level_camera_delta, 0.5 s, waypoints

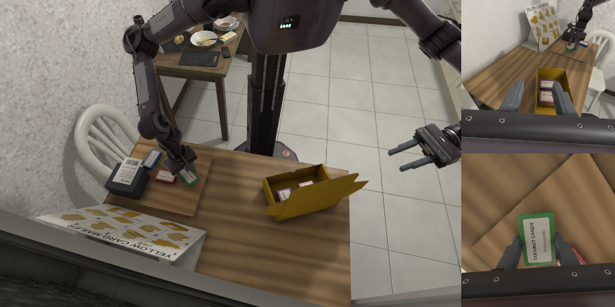R -208 850 466, 8 99 -9, -75 1 -66, 49. L 443 605 365, -90 37 -21, -23 1 97, 44. Base. Camera 906, -4 83 55, 100 5 0

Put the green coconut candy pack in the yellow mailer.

R554438477484513501490 L500500501 B500500500
